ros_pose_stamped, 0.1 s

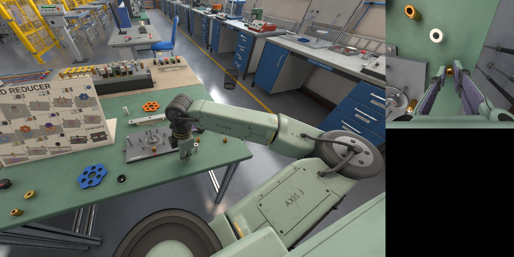R 532 -113 33, 0 1 -100, -99 -11 0, 16. Base. Camera 231 -30 521, 64 -26 -72, -38 -93 0
pose: {position: {x: 0.5316, y: -0.1127, z: 0.0331}, orientation: {x: -0.743, y: 0.669, z: 0.002, w: 0.002}}
gripper: {position: 0.0160}
base: {forward: 0.0000, left: 0.0000, turn_left: 0.000}

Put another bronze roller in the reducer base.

pose: {position: {x: 0.5488, y: -0.1023, z: 0.0601}, orientation: {x: -0.743, y: 0.669, z: 0.001, w: 0.002}}
gripper: {position: 0.0088}
base: {forward: 0.0000, left: -0.0001, turn_left: 0.000}
